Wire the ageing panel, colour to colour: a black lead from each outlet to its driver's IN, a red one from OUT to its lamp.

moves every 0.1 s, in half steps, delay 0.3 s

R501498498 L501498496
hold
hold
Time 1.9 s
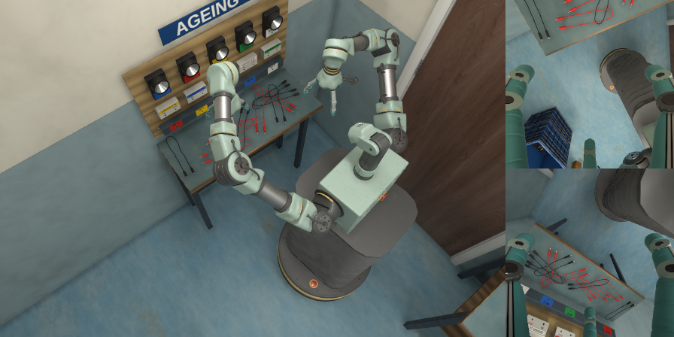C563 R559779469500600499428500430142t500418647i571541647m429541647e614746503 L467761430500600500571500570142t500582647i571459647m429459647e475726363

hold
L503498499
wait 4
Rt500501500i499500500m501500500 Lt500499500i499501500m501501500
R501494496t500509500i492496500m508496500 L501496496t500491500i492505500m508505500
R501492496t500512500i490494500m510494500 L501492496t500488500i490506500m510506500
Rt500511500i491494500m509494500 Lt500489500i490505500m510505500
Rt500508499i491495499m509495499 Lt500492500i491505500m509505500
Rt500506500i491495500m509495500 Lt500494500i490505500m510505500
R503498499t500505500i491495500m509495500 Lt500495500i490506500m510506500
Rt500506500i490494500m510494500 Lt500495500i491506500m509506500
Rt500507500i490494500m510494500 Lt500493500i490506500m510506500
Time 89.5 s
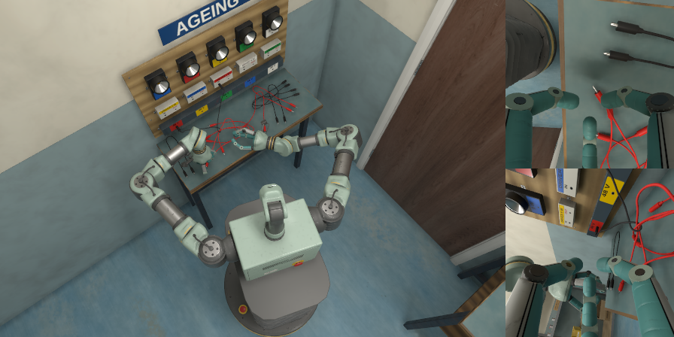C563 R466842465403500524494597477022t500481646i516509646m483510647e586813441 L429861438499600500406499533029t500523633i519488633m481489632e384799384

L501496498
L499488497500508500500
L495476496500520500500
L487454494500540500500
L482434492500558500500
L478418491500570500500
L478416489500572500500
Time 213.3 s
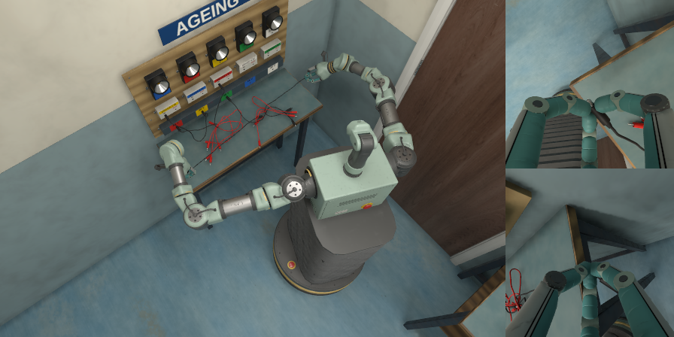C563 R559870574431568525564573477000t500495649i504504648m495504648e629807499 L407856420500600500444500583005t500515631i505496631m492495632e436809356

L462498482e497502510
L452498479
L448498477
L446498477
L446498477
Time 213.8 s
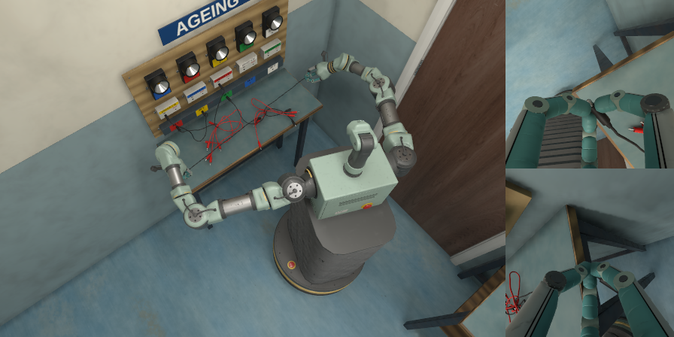C563 R559870574431568525564573477000t500495649i504504648m495504648e629807499 L401856418500600500444500583005t500515631i505496631m492495632e435810357

L445498476
L445498476
L446498477
L452498479
L462498482
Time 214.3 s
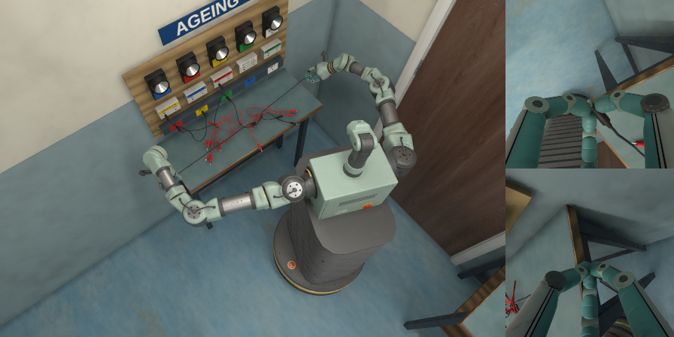C563 R559870574431568525564573477000t500495649i504504648m495504648e629808499 L389857413500600500444500583005t500515631i505496631m492495632e434807360

L475498486
L488496492t500482484i498514493
hold
hold
Rt500529480i468480471m531482473
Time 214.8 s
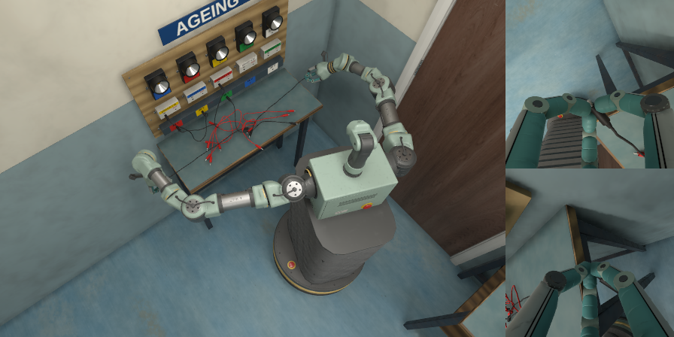C563 R559870574431568525564573477000t500495649i505504648m495503648e629807499 L381857410500600500444500583005t500515631i505496631m492495632e434805363

Rt500523485i474484479m524486481
Rt500518490i481488486m518489488
R506496500500502500500 L501496496
R511496504500504500500t500519489i478487484m520488486 L499496496
R519494512502508501500t500522487i475485481m523486483 L498496493
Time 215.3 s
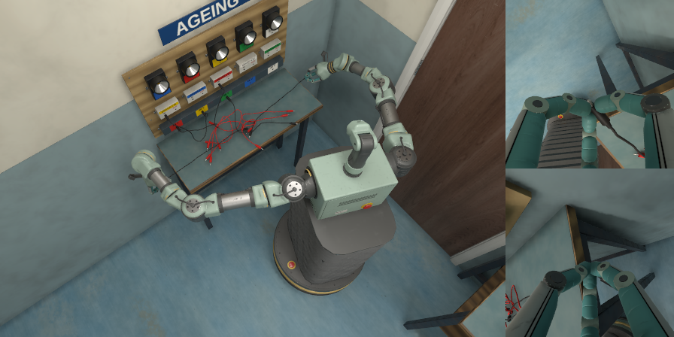C563 R559870574431568525564573477000t500495649i505504649m494504648e629807499 L381857410500600500444500583005t500515631i505496631m492495632e434805363

R526492517501512503500t500525484i472483477m526485479 L496496492
R531490522501516503500t500527482i470481474m528483476 L494496492
R535490523501518503500t500529480i467480470m531482472 L492496491
R536490526501518503500t500531478i465479467m533480469 L492496491
R538492527501518503500 L493496489
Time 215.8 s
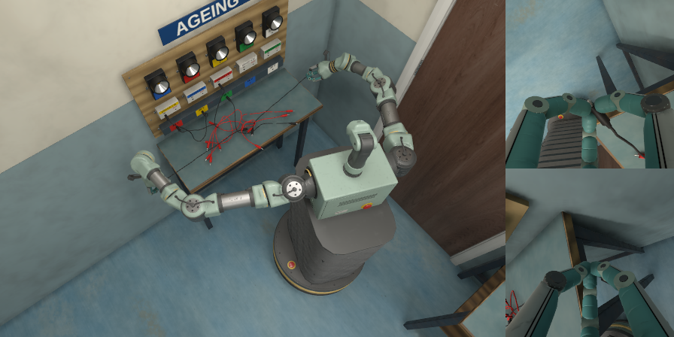C563 R563870577432568529562574474000t500495649i505504649m494504648e630807499 L379857409500600500444500583005t500515631i505496631m492495632e434805363

R536490526501518504500t500529480i467480470m531482472 L493494489
R536490526503520503500t500523486i474484479m524486481 L493494489
R535490523503518503500t500518490i480488486m518489488
R531492520503518503500 L497496495
R526492517501514503500t500521488i477486483m521487485
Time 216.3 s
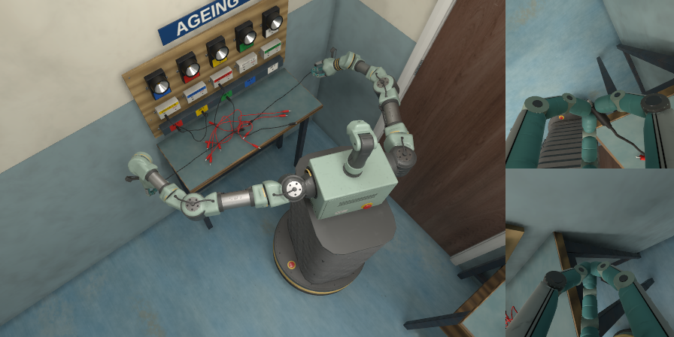C563 R570868584435566539557575466000t500495649i505504649m494504648e634807499 L377857407500600500444500583005t500515631i505496631m492495632e433804364

R519494512t500523485i474484479m524485481
R511494506500504500500t500526483i471482475m527484477
Rt500528481i468481472m530482474
Rt500530479i466479468m532481470
Rt500531478i465479467m533480469
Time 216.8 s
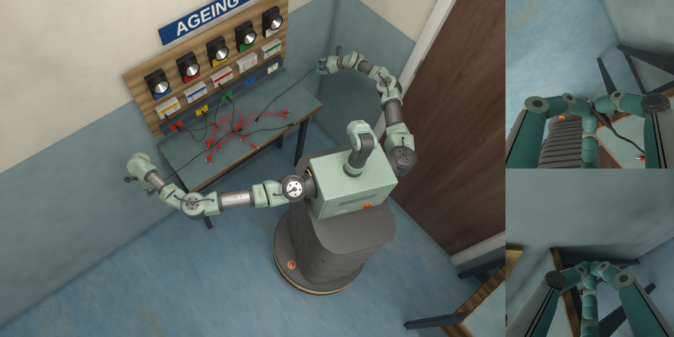C563 R575867588438565545552576462000t500495649i505504649m494504648e635807499 L376857407500600500444500583005t500515631i505496631m492495632e433804365

hold
Rt500526483i470482475m528483477
Rt500520488i477486483m521487485
Rt500518490i480488486m518489487
R501496498t500520488i477486483m521487484
Rt500523486i474484479m524485481
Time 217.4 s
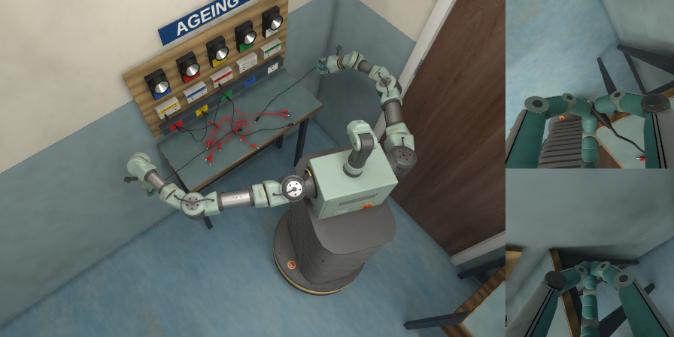C563 R575867588439565545552576462000t500495649i505504649m494504648e635807499 L376857407500600500444500583005t500515631i505496631m492495632e433804365

Rt500526484i471482476m527484478
Rt500528481i468481472m530482474
Rt500530479i466479468m532481470
Rt500531477i465479466m533480468
Rt500530478i465479467m533480469
R502498494t500525484i472482476m527484478
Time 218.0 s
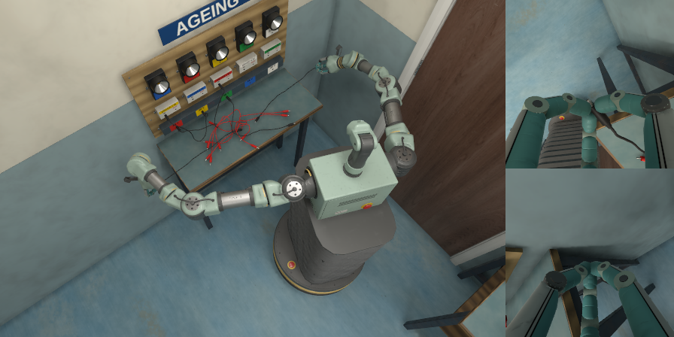C563 R575867589439565545552576462000t500495649i505504649m494504648e635807499 L376857407500600500444500583005t500515631i505496631m492495632e433804365

R498496485500498500500t500518489i479487484m519488486
R493496470500496500500m520488486
R484492445499490497500t500521487i475484481m523486483
R476492423497486495500t500524485i472483478m526484480
R471490407495482494500t500526483i470481474m528483476
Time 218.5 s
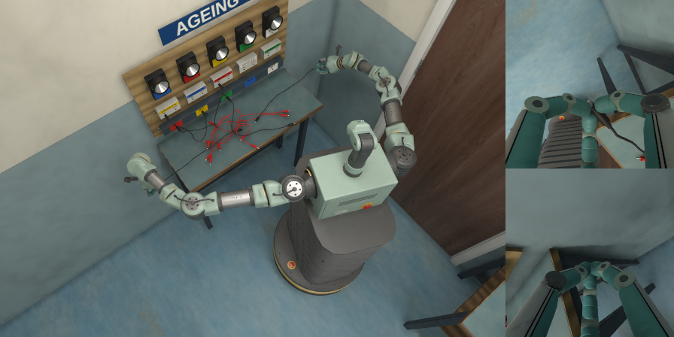C563 R574867588439565545553576462000t500495649i505504649m494504648e636805499 L376857407500600500444500583005t500515631i505496631m492495632e433804365

R466492401496480492500t500529480i467480470m531481472
R460494401496480492500t500531478i465478467m533480469
R453496408496480492500
R443498415496480492500
R432500422496480492500t500528481i468480471m530482473
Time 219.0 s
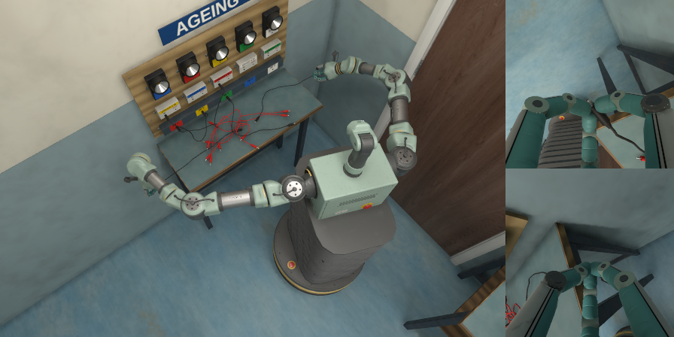C563 R568866571437568537559573467000t500496648i505504649m494504648e643794497 L377857407500600500444500583005t500515631i505496631m492495632e433804365

R425502426496480492500t500522487i474484480m524485482
R424504430496480492500t500517490i480487486m518489487
R430508436497482495500t500520488i477485483m521487484
R438512445497484495500t500523486i474484479m524485481
R452518458499488497500t500525484i471482476m527483478
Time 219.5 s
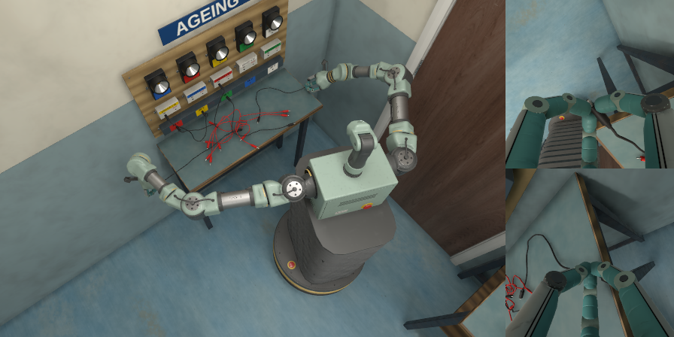C563 R554867553436572526568569474000t500495649i505504649m494504648e636786497 L376857407500600500444500583005t500515631i505496631m492495632e433804365

R463522470t500527481i468480472m530482474
R478520483t500530479i466479468m532481470
R487514489500498500500m532480470
R495506494t500518486i477485479m522486480
Rt500498495i498497493m502498494
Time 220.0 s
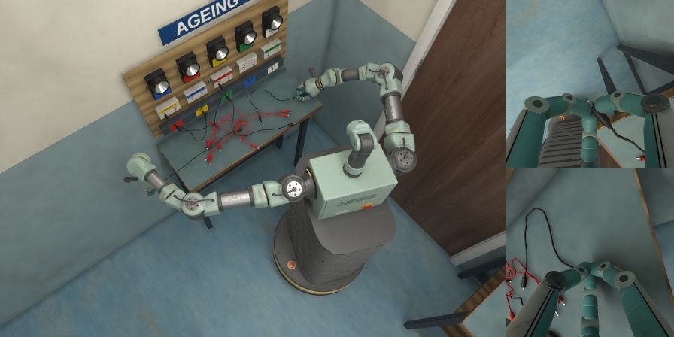C563 R543870544436575519572567480000t500496648i505504649m494504648e628787497 L376857407500600500444500583005t500515631i505496631m492495632e433804365

Rt500485498i512506498m489506499
Rt500486499i514508499m487508500
Rt500489501i514509501m486508502
Ri511508502m489507503
Ri509507502m491506502
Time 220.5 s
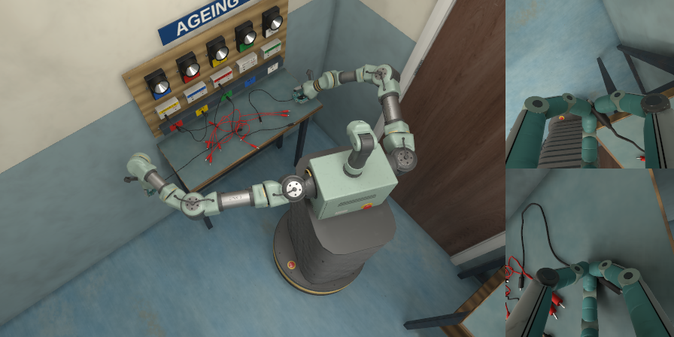C563 R541872543436575518572566480007t500487646i510505645m491505644e626788498 L376857407500600500444500583005t500515631i505496631m492495632e433804365

Rm493506502
Ri506506503m493506503
Rm494506503
Ri505506504m495506504
Ri504506504m495506504
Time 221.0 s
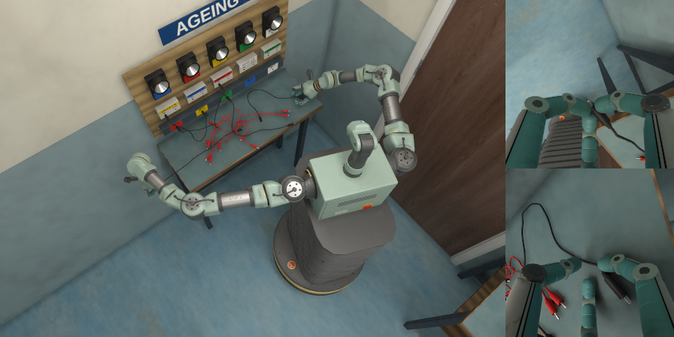C563 R541872543436574518572567481025t500479647i519509644m482509645e626788498 L376857407500600500444500583005t500515631i505496631m492495632e433804365

Rm495507504
hold
Ri504506503
Rm496507503
Ri504506503
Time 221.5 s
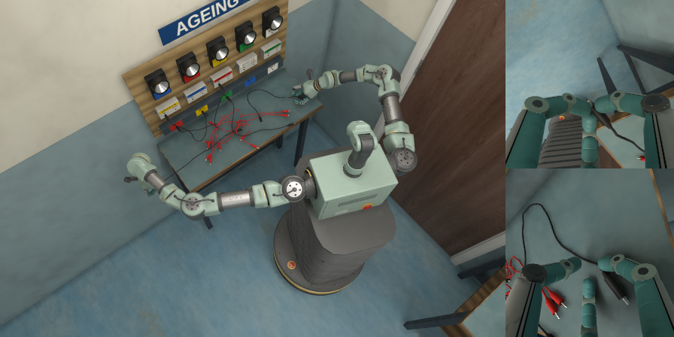C563 R541871543436574518572567481026t500479647i519510646m481509646e627788498 L377857407500600500444500583005t500515631i505496631m492495632e433804365

hold
R501502498i504506503m496508502
R501494498
R499474497i503506502
R496450492m497506502
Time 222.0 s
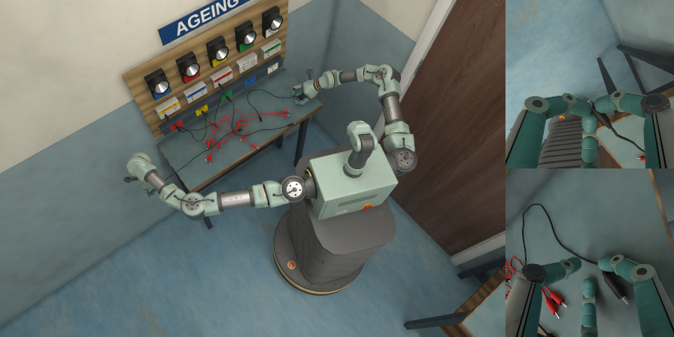C563 R541871543436574519572567481026t500479647i518510647m481509647e627787498 L377857407500600500444500583005t500515631i505496631m492495632e433804365

R484428476499498502500i501502500
R471422453499494502500i498497499m503496499
R453432422500490500500i497495498m504494498
R439446399500486500500
R428460383500484500500
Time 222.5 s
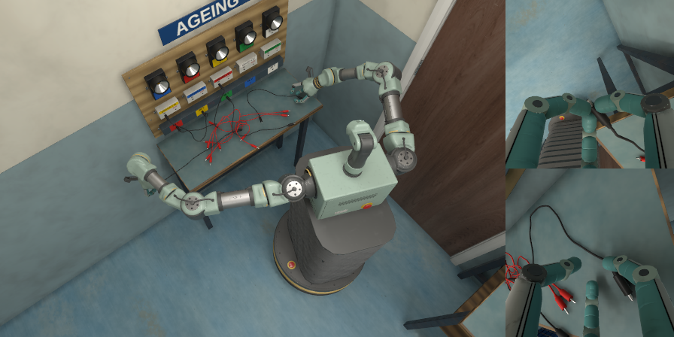C563 R540865542436575518572567480033t500479647i521515649m478517649e626782496 L376857407500600500444500583005t500515631i505496631m492495632e433804365

R423472377500482500500
R419484378500482500500
R416494381500482500500
R413502385500484500500
R413506389500484500500
